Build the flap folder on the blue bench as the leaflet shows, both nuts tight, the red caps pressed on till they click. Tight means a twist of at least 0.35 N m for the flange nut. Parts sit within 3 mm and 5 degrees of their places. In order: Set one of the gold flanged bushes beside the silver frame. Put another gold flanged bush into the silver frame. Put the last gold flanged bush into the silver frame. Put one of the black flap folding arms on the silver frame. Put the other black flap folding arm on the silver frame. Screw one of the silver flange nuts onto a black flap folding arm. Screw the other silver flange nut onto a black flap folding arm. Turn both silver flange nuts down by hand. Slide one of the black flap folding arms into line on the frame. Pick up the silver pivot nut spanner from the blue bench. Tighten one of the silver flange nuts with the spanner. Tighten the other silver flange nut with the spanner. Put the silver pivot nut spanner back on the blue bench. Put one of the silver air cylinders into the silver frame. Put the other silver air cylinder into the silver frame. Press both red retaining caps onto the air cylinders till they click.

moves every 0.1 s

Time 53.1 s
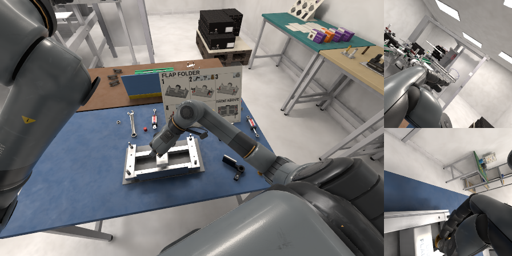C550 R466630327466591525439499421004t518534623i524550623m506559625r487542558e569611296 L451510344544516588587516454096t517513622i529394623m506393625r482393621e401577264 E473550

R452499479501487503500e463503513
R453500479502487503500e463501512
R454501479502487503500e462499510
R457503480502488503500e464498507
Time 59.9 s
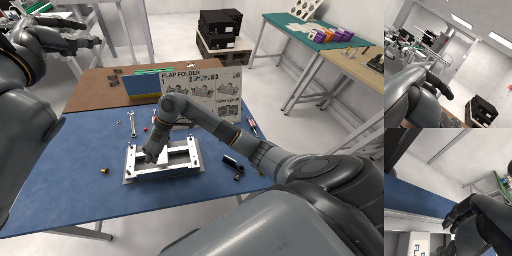C550 R465630325477596518459507409032t517522623i526571625m506571625r487540566e558606308 L443530340558526577577515437020t517479624i526429625m506456575r487460567e394590243 E473550

R552500518494507493500 L479546491494513504500e489514448
R554501515495508494500e534496489 L480546492493512504500e490507450
R554501510497510496500e537497483 L479546493493512504500
R555501506498511497500e541496477 L478547493493513504500
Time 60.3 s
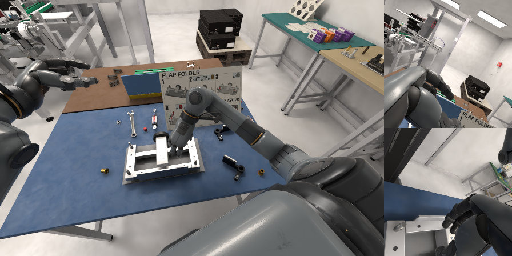C550 R488630331486598513449504414032t517522623i526571625m506571625r487540566e574604303 L434551337569537562562513423020t517479624i526429625m506456575r487460567e389594221 E473550

R555500502499512498500e543494472 L478546492493513504500
R555500499500513500500e543493466 L478546492493512504500
R555500496501514501500e542492459 L479547493493512504500
R554500493502514501500e539490452 L480546493493512504500
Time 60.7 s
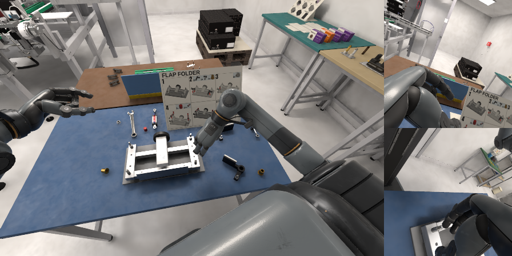C550 R516629331488598516431504428032t517522623i526571625m506571625r487540566e592601288 L424574333577548541544507410020t517479624i526429625m506456575r487460567e385587207 E473550

R554501491503515502500e534489445 L479546493493513504500
R554501489503516502500e528488440 L479547493493513504500e498496497
R554500487504516502500e520488437 L479547493493513504500
R553500487504516503500e512489436 L480547493493513504500
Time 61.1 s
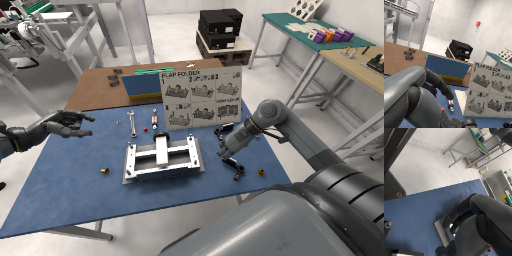C550 R539629327489596524416504447032t517522623i526571625m506571625r487540566e605596262 L415595329581556521526499403020t517479624i526429625m506456575r487460567e383585205 E473550

R554501488504516503500e504489438 L480547493493513504500
R554502488504516503500e497490442 L480547494493512504500
R554502487504516503500e492490447 L480547494493512505500
R550507488503515502500e488493455 L482547494494512505500
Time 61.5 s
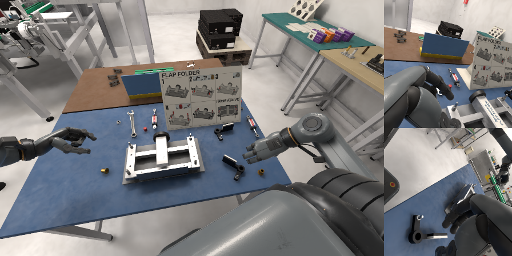C550 R562630322491594533405501469032t517522623i526571625m506571625r487540566e604592236 L406615325579561500508490401020t517479624i526429625m506456575r487460567e384587211 E473550

R545516490503513502500 L484546495495510504500
R535526492503510502500 L487545496496508503500
R524534494502507501500 L491544497496506502500
R512533497500504500500 L494541498497504502500
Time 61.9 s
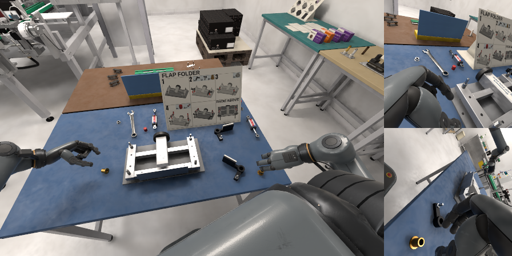C550 R576642319492593537402499482032t517522623i526571625m506571625r487540566e598592225 L401635323576563487497484401020t517479624i526429625m506456575r487460567e387591219 E473550

R505527499 L496539499499503502500
R501517500 L497534500
L498526500
L499516499
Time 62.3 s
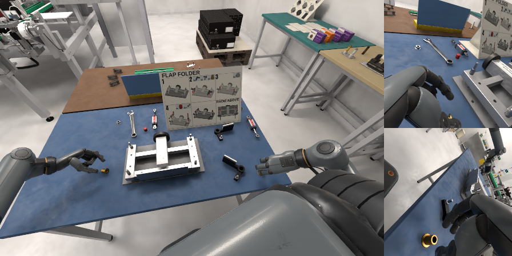C550 R576648319493593536402499483032t517522623i526571625m506571625r487540566e596594224 L400648323576564485495483402020t517479624i526429625m506456575r487460567e391595224 E473550

hold
R500500500
hold
L500500500
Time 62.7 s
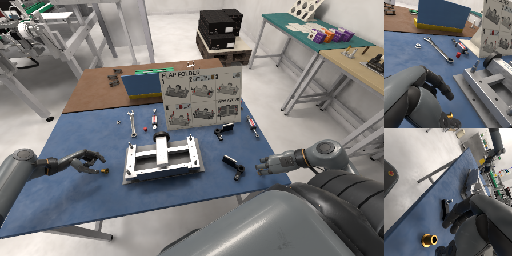C550 R576648319493593536402499483032t517522623i526571625m506571625r487540566e596594225 L400649323575564485495483402020t517479624i526429625m506456575r487460567e391596224 E473550

R500500500 L500504500499500500500
L499510500
L499515501
L499519501500500501500
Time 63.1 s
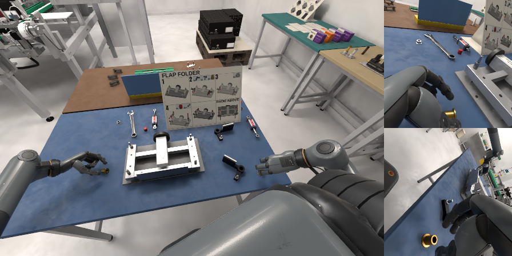C550 R576648319493593536402499483032t517522623i526571625m506571625r487540566e596594225 L400653323575564485495483402020t517479624i526429625m506456575r487460567e392596226 E473550

L499519500
L499515499
L499509499
L500504500
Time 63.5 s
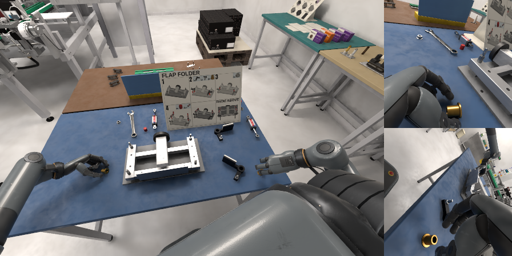C550 R576648319493593536402499483032t517522623i526571625m506571625r487540566e596594225 L399659323575565485495483402020t517479624i526429625m506456575r487460567e394598228 E473550

hold
hold
L500503499500500501500
L500503499500500503500r500499500
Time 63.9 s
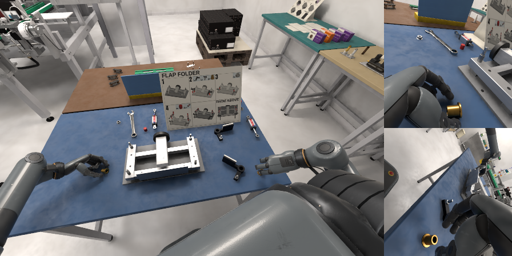C550 R576648319493593536402499483032t517522623i526571625m506571625r487540566e596594225 L399659323573567486495484401020t517479624i526429625m506456575r487460567e394598228 E473550

L501502499500500505500
L500501499500500506500
L500501499501499505500
L501500499501499503500
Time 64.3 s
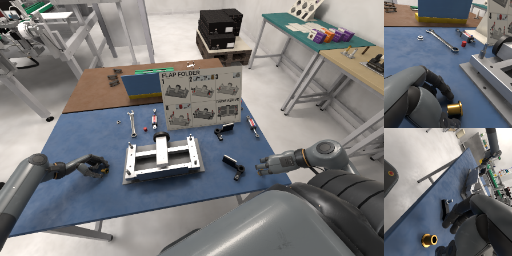C550 R576648319493593536402499483032t517522623i526571625m506571625r487540566e596594225 L399660323568572487497484401020t517479624i526429625m506456575r487459566e393598224 E473550

L501500499500500502500
L501500500
hold
hold
Lt500496500i500502500
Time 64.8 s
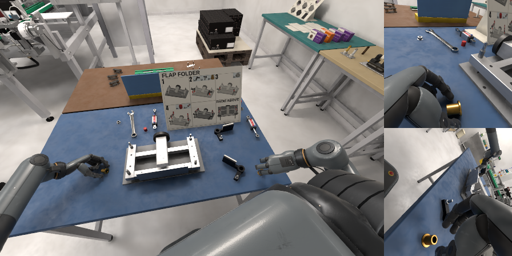C550 R576648319493593536402499483032t517522623i526571625m506571625r487540566e596594225 L400660322567573487497484401020t517479624i526429625m506456575r487459567e393598223 E473550

Lt500494500i500504500
Lt500494500i500505500
Lt500495500i500505500
Lt500495500i500505500
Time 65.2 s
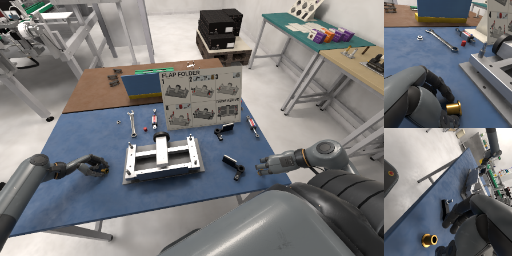C550 R576648319493593536402499483032t517522623i526571625m506571625r487540566e596594225 L400660322567573487497484401011t517472624i525434625m506456575r487459567e393598223 E473550

Lt500495500i500505500
Lt500495500i500505500
Lt499494500i499505500
Lt500497499i500502499
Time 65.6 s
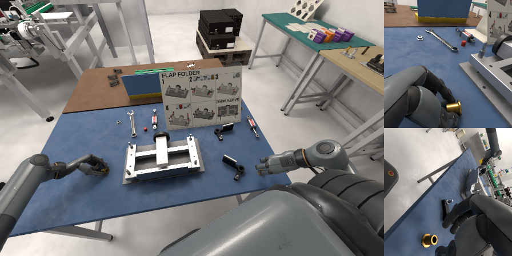C550 R576648319493593536402499483032t517522623i526571625m506571625r487540566e596594225 L400660323567573487497484401005t517469624i525438625m506456575r487459567e393598223 E473550

Lt500493498i500505498m500500498r500500499
Lt500493497i499506497m500500497r500500497
Lt500496499i500504499m500500497
Lm500500497r500500497
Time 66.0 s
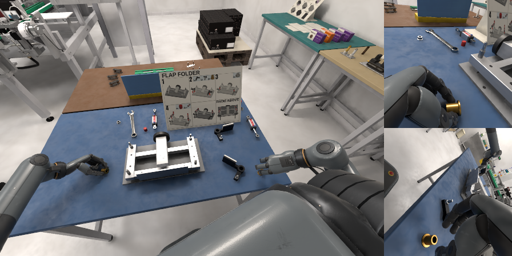C550 R576648319493593536402499483032t517522623i526571625m506571625r487540566e596594225 L400660323567573486497484401004t517468624i525439625m506456572r487459564e393598223 E473550

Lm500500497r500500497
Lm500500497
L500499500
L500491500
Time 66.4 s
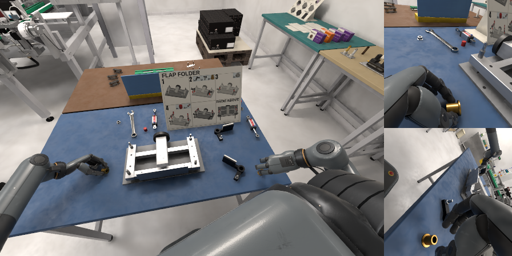C550 R576648319493593536402499483032t517522623i526571625m506571625r487540566e596594225 L400660323567573487497484401004t517468624i525438625m506456569r487459561e393598223 E473550

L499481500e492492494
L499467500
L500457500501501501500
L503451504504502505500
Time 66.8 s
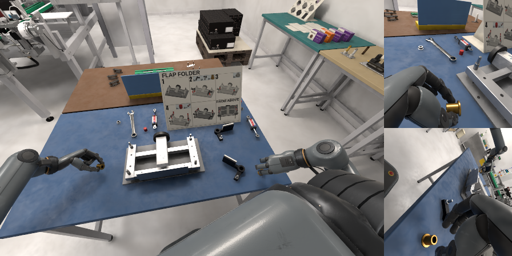C550 R576648319493593536402499483032t517522623i526571625m506571625r487540566e597594225 L400647323566574487497485401004t516468624i525438625m506456569r487459561e389593220 E473550

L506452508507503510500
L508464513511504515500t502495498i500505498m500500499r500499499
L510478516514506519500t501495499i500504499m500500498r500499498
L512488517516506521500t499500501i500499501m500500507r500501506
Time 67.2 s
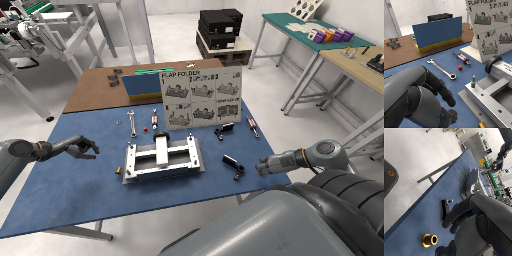C550 R576648319493593536402499483032t517522623i526571625m506571625r487540566e596594225 L402631328548588496493499400000t518463622i524444623m506456568r487458560e385589217 E473550

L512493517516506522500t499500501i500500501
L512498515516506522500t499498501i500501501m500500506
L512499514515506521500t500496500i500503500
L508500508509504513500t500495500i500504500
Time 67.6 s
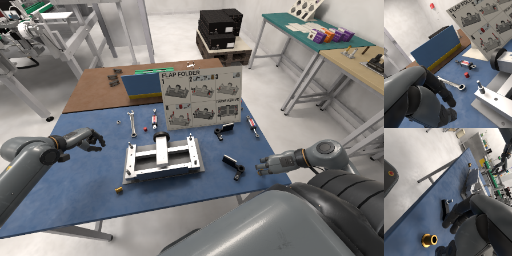C550 R576648319493593536402499483032t517522623i526571625m506571625r487540566e596594225 L406630336517597515480518404000t517461624i524444625m506456575r487460567e386591216 E473550

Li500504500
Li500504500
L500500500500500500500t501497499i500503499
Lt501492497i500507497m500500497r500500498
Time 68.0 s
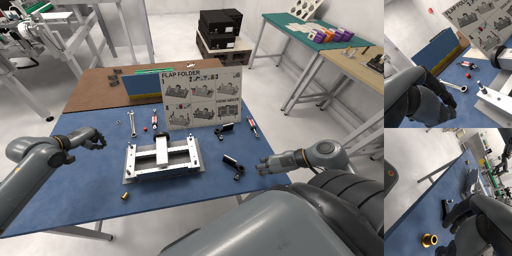C550 R576648319493593536402499483032t517522623i526571625m506571625r487540566e597594225 L407630336513598517478520404000t517459624i524447625m506456575r487460567e387591216 E473550

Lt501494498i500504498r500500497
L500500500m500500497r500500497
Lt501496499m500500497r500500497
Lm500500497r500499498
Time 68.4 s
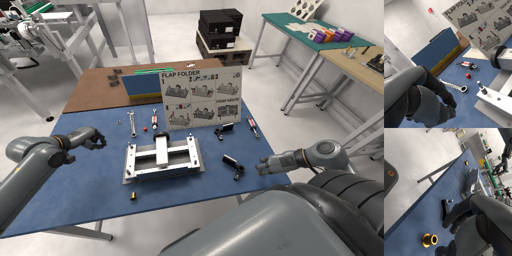C550 R576648319493593536402499483032t517522623i526571625m506571625r487540566e596594225 L407630336513598517478520404000t516458623i524447625m506456571r487460563e387591216 E473550

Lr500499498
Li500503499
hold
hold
